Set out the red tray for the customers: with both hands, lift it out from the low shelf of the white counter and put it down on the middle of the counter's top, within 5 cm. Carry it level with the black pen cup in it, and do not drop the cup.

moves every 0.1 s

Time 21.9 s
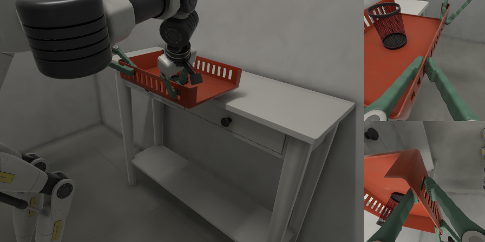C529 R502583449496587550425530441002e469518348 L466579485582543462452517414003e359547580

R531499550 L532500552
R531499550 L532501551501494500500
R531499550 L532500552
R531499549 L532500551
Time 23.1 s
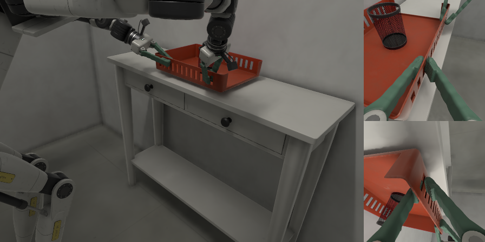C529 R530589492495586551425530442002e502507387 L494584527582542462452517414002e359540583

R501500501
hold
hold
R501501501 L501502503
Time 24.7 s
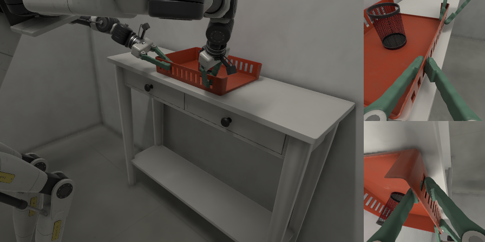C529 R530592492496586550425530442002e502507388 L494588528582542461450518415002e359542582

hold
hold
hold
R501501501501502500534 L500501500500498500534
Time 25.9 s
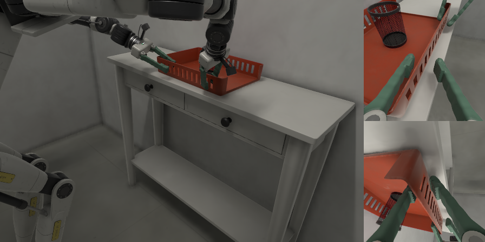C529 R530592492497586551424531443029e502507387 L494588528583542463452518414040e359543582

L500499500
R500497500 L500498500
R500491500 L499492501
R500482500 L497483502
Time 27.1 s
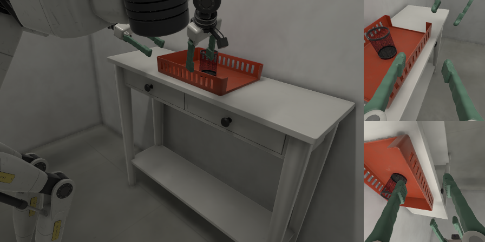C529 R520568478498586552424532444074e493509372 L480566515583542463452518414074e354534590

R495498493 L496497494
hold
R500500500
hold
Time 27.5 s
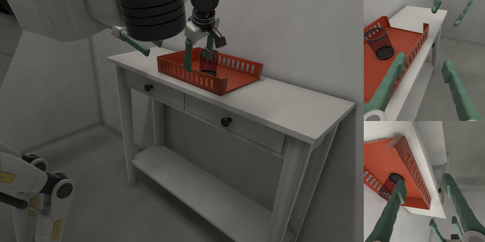C529 R518567476498586551424532444074e493510370 L479565514583542463452518414074e354534590

hold
hold
hold
hold
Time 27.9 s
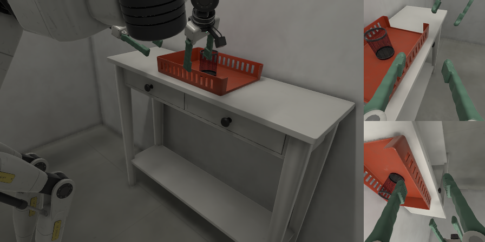C529 R518567476497586551424531443074e493510371 L479565514583542463452518414074e354534590

hold
hold
hold
hold
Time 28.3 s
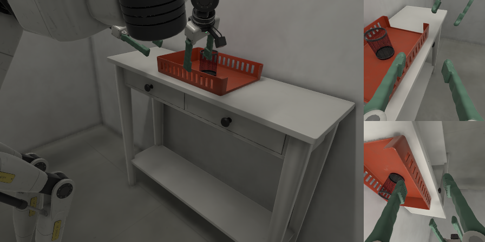C529 R518567476497586551424531443074e493510371 L479565514583542462452518414074e354534590

done
